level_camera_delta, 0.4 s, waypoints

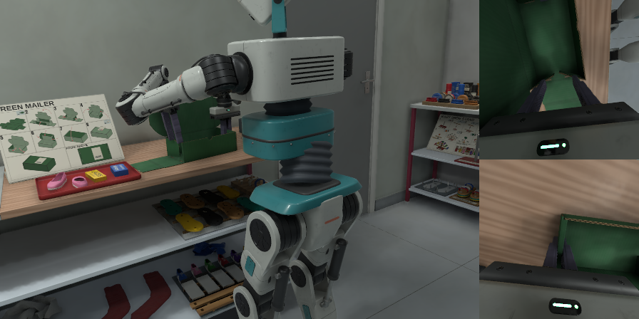R -77 382 1586, -1 100 2, -82 0 -58, 9. L -274 314 1440, 13 99 8, 56 -1 -83, 68. Base. Camera 1253, -2 28 96, 100 6 0

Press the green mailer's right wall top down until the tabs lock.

R500503501500502497491 L533469511511537523460 B500500500
